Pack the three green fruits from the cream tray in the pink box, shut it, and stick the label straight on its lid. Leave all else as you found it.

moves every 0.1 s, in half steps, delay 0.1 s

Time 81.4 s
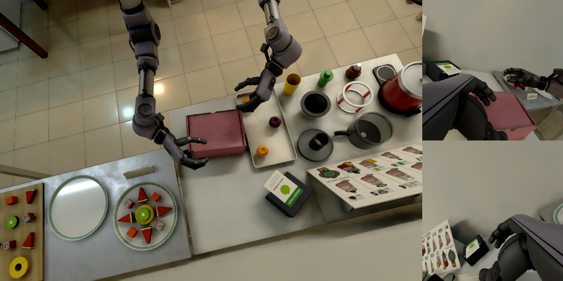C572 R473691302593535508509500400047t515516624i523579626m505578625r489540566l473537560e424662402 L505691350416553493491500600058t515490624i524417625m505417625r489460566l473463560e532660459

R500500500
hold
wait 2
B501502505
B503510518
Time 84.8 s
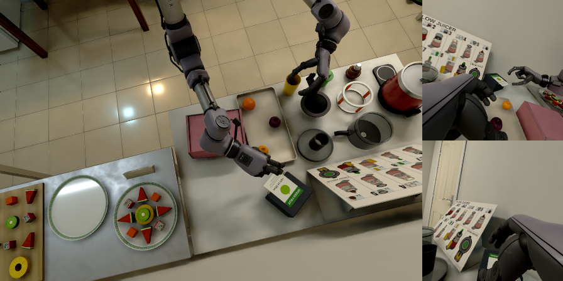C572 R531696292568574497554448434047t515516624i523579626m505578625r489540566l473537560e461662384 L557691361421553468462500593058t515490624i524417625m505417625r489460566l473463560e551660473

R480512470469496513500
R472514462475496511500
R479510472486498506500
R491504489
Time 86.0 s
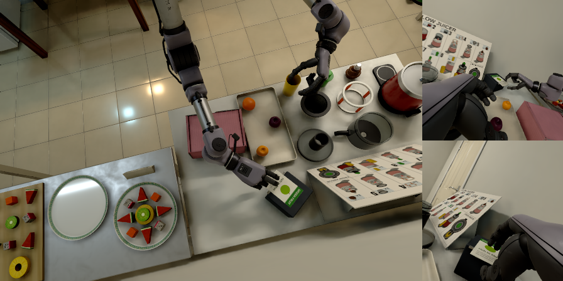C572 R530712282562577483560440447035t515521624i523571626m505572625r489540566l473537560e461658372 L557691361421553468462500593058t515490624i524417625m505417625r489460566l473463560e551660473

R516508484t500504500i499493499m500495500
R512502489t500505500i499493499m500495500
R504498495t500505500i499494500m500495500
R500496500t500505500i500495500m500495500
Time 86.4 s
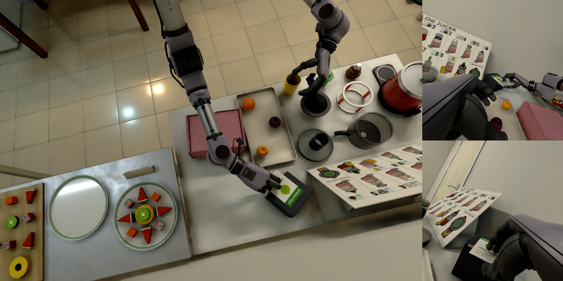C572 R533713279562577483560440447022t515526625i522562625m505565625r489540566l473537560e464655366 L557691361421553468462500593058t515490624i524417625m505417625r489460566l473463560e551660473

R497496503t500505500i500495500m500495500
R497494503t500505500i499494500m500495500
R497494503t500505500i500495500m500495500
R495496503t500505500i499494500m500495500
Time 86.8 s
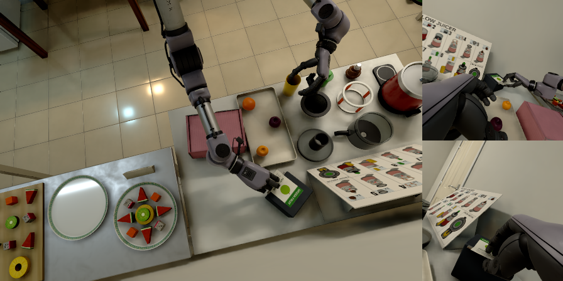C572 R533712279562577483560440447010t515532625i521555626m505559626r489540566l473537560e464655367 L557691361421553468462500593058t515490624i524417625m505417625r489460566l473463560e551660473

R495496503t500505500m500495500
R495496503t500506500i500498500
R494496504t500504498i500495498m500497498
R494496504t501510496i499492496m500495496r500501498l500501498
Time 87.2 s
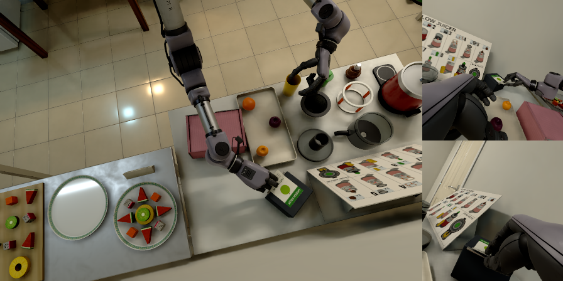C572 R532711280562577483560440447002t515537625i521553626m505556626r489540566l473537560e463656368 L557691361421553468462500593058t515490624i524417625m505417625r489460566l473463560e551660473

Rt502515494i499488495m500492495r500500497l500500497
Rr500500497
Rr500500497l500500498
Rr500500497l500500498
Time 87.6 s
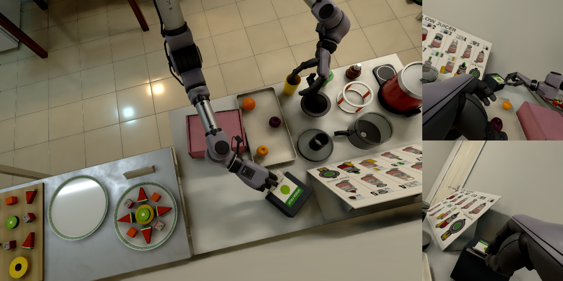C572 R532710280562577483560440448000t515540623i521551626m505554624r489540563l473538556e463657369 L557691361421553468462500593058t515490624i524417625m505417625r489460566l473463560e551660473

Rr500500497l500500498
Rr500500497l500500498
R497500503r500501497l500501498
R500480500501500503500
R501458498503500503500r500501498l500501498
R501442498505500504500
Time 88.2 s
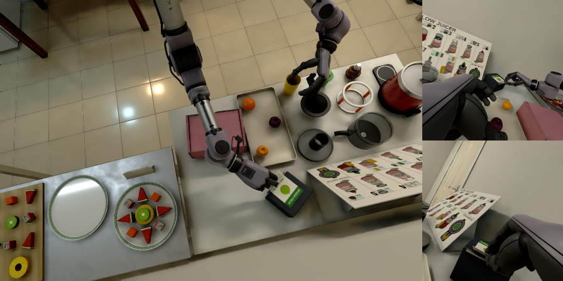C572 R532709280562577483560440447000t515540623i521551626m505553624r488541558l473538553e463657370 L557691361421553468462500593058t515490624i524417625m505417625r489460566l473463560e551660473

R503434499504500506500
R499424504504500506500i499489496m500496499r500501499l500501499
R487416513506500508500
R477412518508502509500
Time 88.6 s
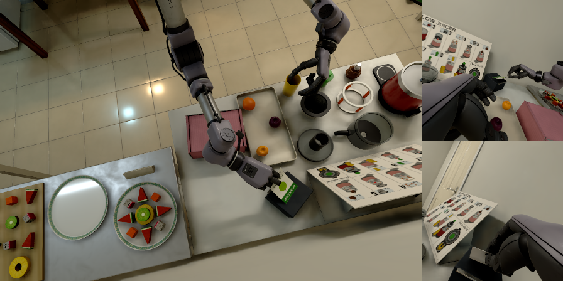C572 R532696280559580485562444446000t515540623i521550625m505552624r488542556l473539552e464659375 L557691361421553468462500593058t515490624i524417625m505417625r489460566l473463560e551660473

R473412519508504509500
R465428512505516504500
R453452504504528501500
R445480501502534501500
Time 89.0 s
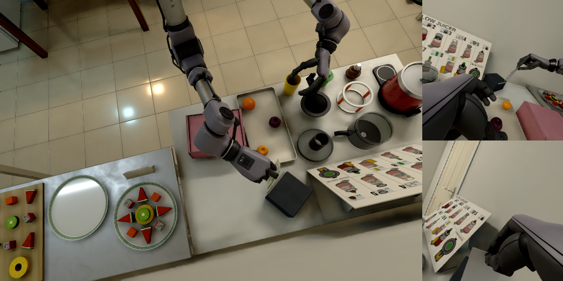C572 R526679283554583486562450440000t515540623i521550626m505552624r488542556l472540551e463661380 L557691361421553468462500593058t515490624i524417625m505417625r489460566l473463560e551660473

R442496498500536500500
R442504496500538500500
R440502496500538500500
R440500497498538499500
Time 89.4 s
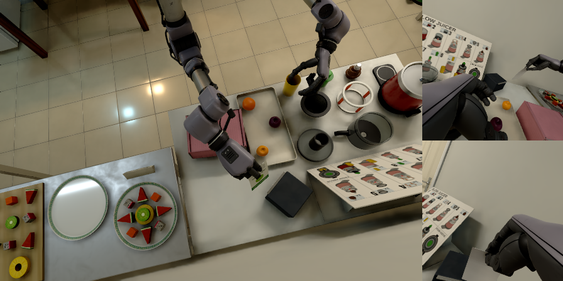C572 R514676282549583474545450426000t515540623i521550626m505552624r488542556l472540551e460663389 L557691361421553468462500593058t515490624i524417625m505417625r489460566l473463560e551660473

R438500497498536499500
R438510497500532500500
R443518494499526502500
R463516497499516502500
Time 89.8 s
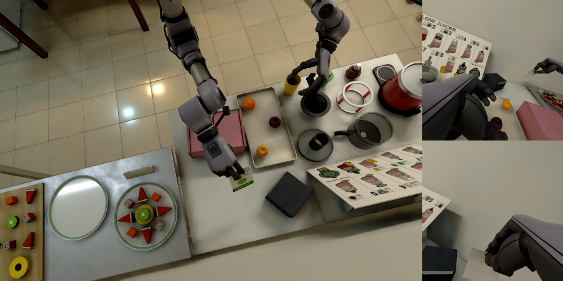C572 R501676281541583463525450417000t515540623i521550626m505552624r488542556l472540551e458664396 L557691361421553468462500593058t515490624i524417625m505417625r489460566l473463560e551660473

R488506498
hold
hold
B499500499
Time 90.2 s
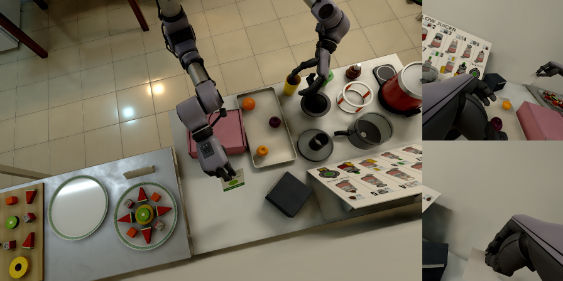C572 R496678280538583460520450416000t515540623i521550626m505552624r488542556l472540551e456665398 L557691361421553468462500593058t515490624i524417625m505417625r489460566l473463560e551660473

B492503496
B480510489
B466518482
B455524476
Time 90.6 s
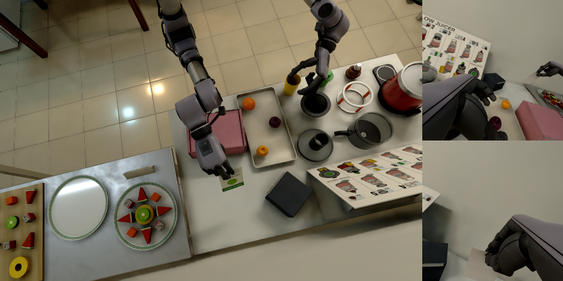C572 R494678283537583459519450416000t515540623i521550626m505552624r488542556l472540551e456665402 L556690363421553469463500593058t515490624i524417625m505417625r489460566l473463560e552660476

B449527472
B447528471
B451526473
B458522477
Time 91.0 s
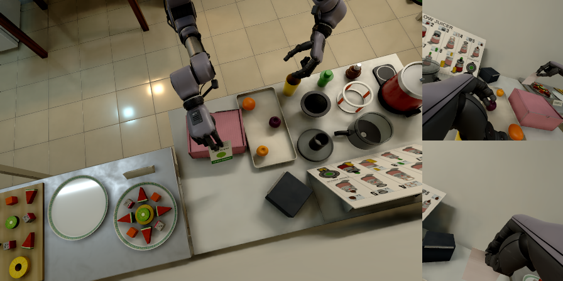C572 R486679307534583457512450414000t515540623i521550626m505552624r488542556l472540551e456665428 L554691382419553475471500596058t515490624i524417625m505417625r489460566l473463560e558660494

B470515484
B484508491
hold
hold
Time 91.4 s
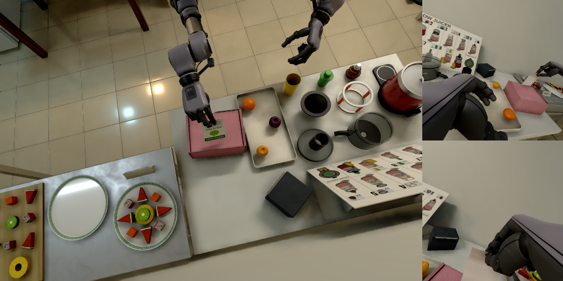C572 R482679324532583455508450414000t515540623i521550626m505552624r488542556l472540551e458665445 L553691395418553479475500597058t515490624i524417625m505417625r489460566l473463560e562660506

hold
hold
hold
Rt503512495i499489495m500497498r500501500
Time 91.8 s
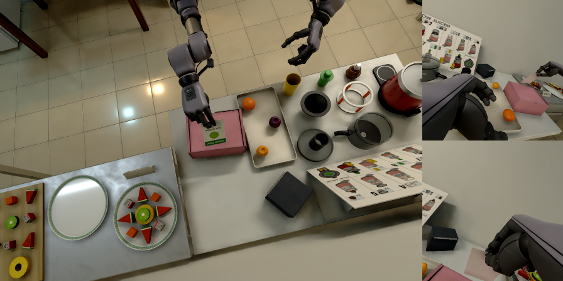C572 R482678323532583455508450414000t515540623i521550626m505552624r488542556l472540551e458665445 L553691394418553479475500597058t515490624i524417625m505417625r489460566l473463560e562660506

hold
hold
hold
hold
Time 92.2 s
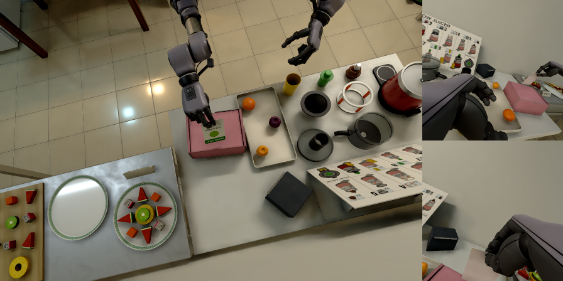C572 R482678323532583455508450414000t515540623i521550625m505552624r488543556l472540551e458665445 L553691394418553479475500597058t515490624i524417625m505417625r489460566l473463560e562660506

R500514500502512494500
R500526500502524488500
R503534503502522488500
R503532505500512494500
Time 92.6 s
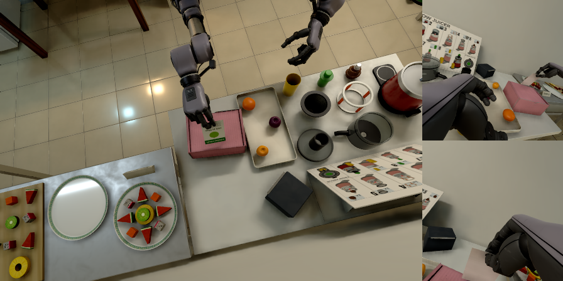C572 R481681323532582453499451413000t515540623i521550625m505552624r488543556l472540551e461665447 L553691394418553479475500597058t515490624i524417625m505417625r489460566l473463560e562660506

R499532516
R496536532
R497538543t503514495m500498500
R497538541t503515495
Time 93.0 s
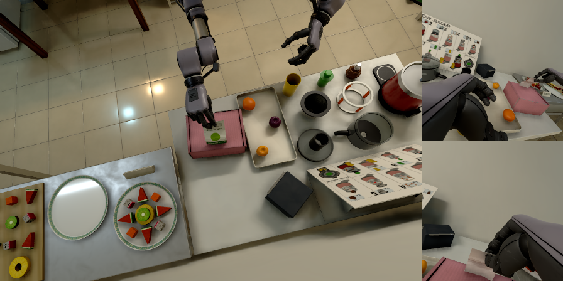C572 R481688326531582451493451413000t515539623i521549625m505552624r488543556l472540551e462665451 L553691394418553479475500597058t515490624i524417625m505417625r489460566l473463560e562660506

R497540535m500497499
R497544530
R496546526
R498542518
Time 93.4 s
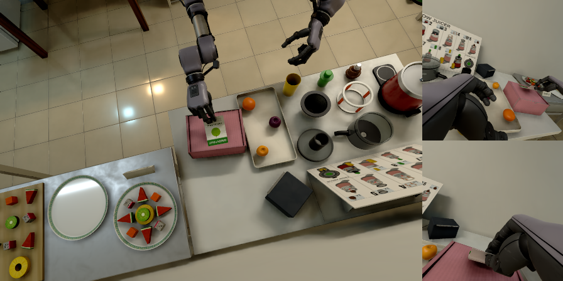C572 R481696334531582451493451413000t514539623i521549625m505553625r488543556l472540551e462665459 L553691394418553479475500597058t515490624i524417625m505417625r489460566l473463560e563660506

R500538515
R499534510
R500522506
hold
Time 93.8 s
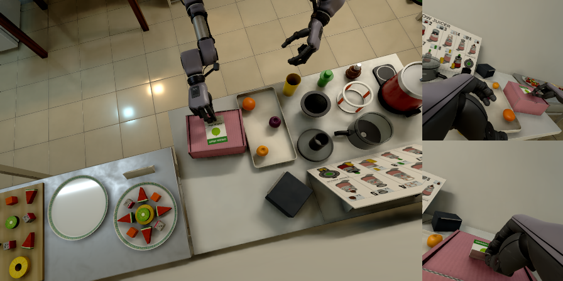C572 R480704337531581451493451413000t514539623i521549625m505553625r488543556l472540551e461664461 L553691394418553479475500597058t515490624i524417625m505417625r489460566l473463560e562660506

hold
hold
hold
hold
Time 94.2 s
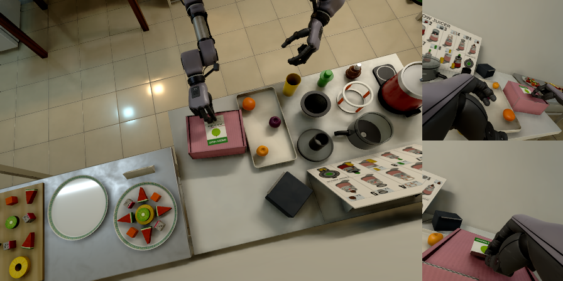C572 R480705337531581451493450413000t514539624i521548625m505553625r488543556l472540551e461664461 L553691394418553479475500597058t515490624i524417625m505417625r489460566l473463560e562660506

hold
hold
R501504498508500501500t502508498i500495498m500498499
R502502494513498504500t500501500i500499500m500499500
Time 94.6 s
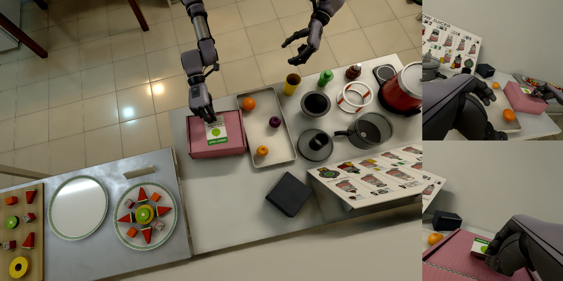C572 R480705337531581451493450413000t514539624i521548625m505553625r488543556l472540551e461664461 L553691394418553479475500597058t515490624i524417625m505417625r489460566l473463560e562660506

R501500490519500506500t500499500i500501500m500501500
R502500486524500510500
R502500486532502512500i500502500m500501500
R503498484533502515500t501500499i500502500m500501500
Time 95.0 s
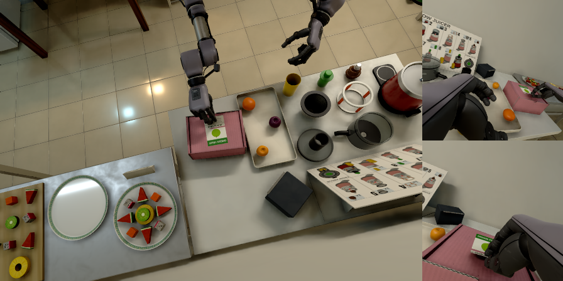C572 R480705337528588461495461408001t514536624i521549625m505555625r488543556l472540551e462665458 L553691394418553479475500597058t515490624i524417625m505417625r489460566l473463560e562660506

R503500484535502515500t501497499i501506500m500505500
R503502484535502515500t501492500i501515500m500510500r500498504l500499504
R502502486534502513500t501487500i502516500m500513500r500499505
R505502485534500513500t501484499i501515500m500511500r500499505l500499505
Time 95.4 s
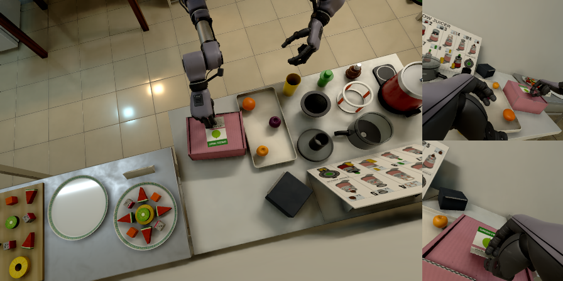C572 R480705334518597483497483401011t514532624i521556625m505560625r488543557l472539552e466664447 L553691394418553479475500597058t515490624i524417625m505417625r489460566l473463560e562660506

R504504487531498514500t501482499i501512500m500510500r500499505l500499504
R504502489529500514500t502481499i501511501m500510501r500499505l500499504
R501504490525500512500t501481499i501511501m500510501r500499504
R502504492522500509500t501481498i501511500m500514500
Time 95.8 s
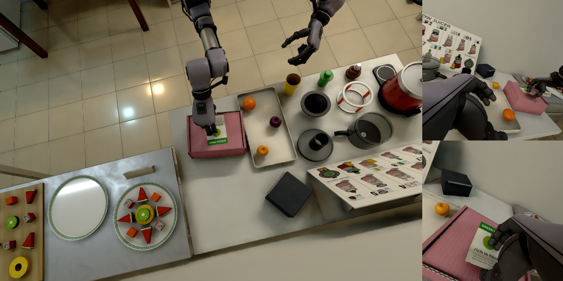C572 R481706332509600505497505400045t515513623i523574625m505573625r489541564l473538558e470662435 L553691394418553479475500597058t515490624i524417625m505417625r489460566l473463560e562660506

R502506501t501481498i501511500m500520501
R500508506503500503500t500499501i501512500m500515500
R499508510497498501500t499508503i501512500m500513501
R501508511t499511503i501512500
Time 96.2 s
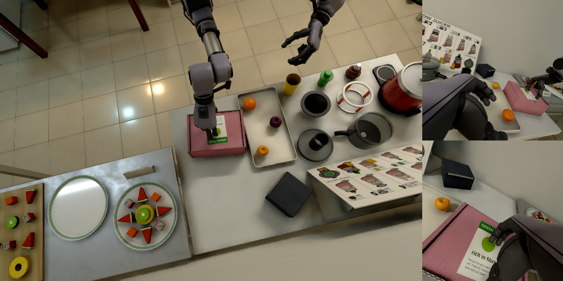C572 R481706332504599513497513401075t516494622i524582625m505586624r489540566l473538559e472660430 L553691394418553479475500597058t515490624i524417625m505417625r489460566l473463560e562660506

R501508509498500499500t499507501i501511499m500509501
R501510509
R501510509498500499500m500506501
R499508510i500498500
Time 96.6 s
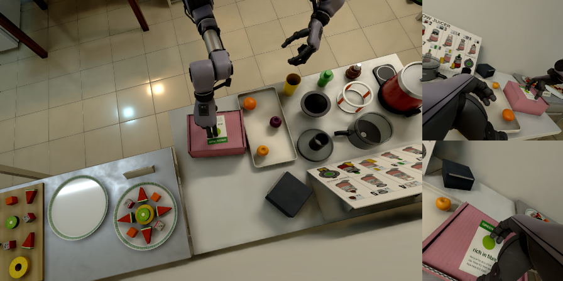C572 R481706333504599511497511401072t515505625i525594625m505591624r489540566l473538559e472661433 L553691394418553479475500597058t515490624i524417625m505417625r489460566l473463560e562660506

R501508511i499495501
R501508511501500498500i499494501m500502501
R499508510
R499508510500500500500m500499501
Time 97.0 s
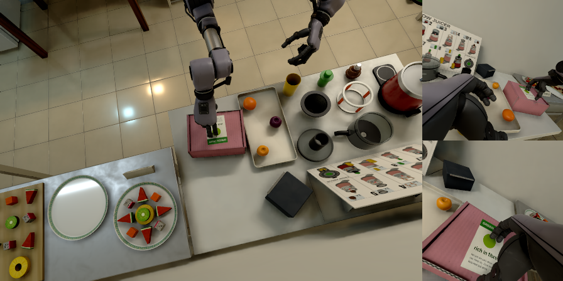C572 R481706334504600509497509400071t515505624i524590625m505594625r489540566l473538559e472662435 L553691394418553479475500597058t515490624i524417625m505417625r489460566l473463560e562660506

R499500508500500500500m500497502
R500490506498500499500m500495502
R499482497494500500500m500494501
R500476487492500499500m500496499
